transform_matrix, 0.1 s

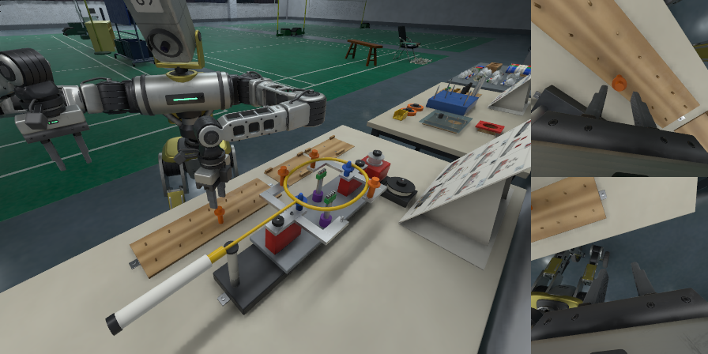R 329 -269 247, 0 0 -100, 43 -90 0, 42. L 384 53 104, 0 0 -100, -85 53 0, 42. Base. Camera 924 44 559, -78 22 -58, 26 97 1
right matrix: 0.905 0.426 0.002 0.329 0.426 -0.905 -0.003 -0.269 0.001 0.003 -1.000 0.247; gripper: 0.042
left matrix: -0.534 -0.846 -0.005 0.384 -0.846 0.534 0.001 0.053 0.002 0.005 -1.000 0.104; gripper: 0.042
base: 0.000 0.000 0.000

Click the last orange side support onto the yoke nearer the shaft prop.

right matrix: 0.905 0.426 0.002 0.329 0.426 -0.905 -0.002 -0.269 0.001 0.003 -1.000 0.247
left matrix: -0.534 -0.845 -0.002 0.384 -0.845 0.534 -0.002 0.052 0.003 0.001 -1.000 0.102
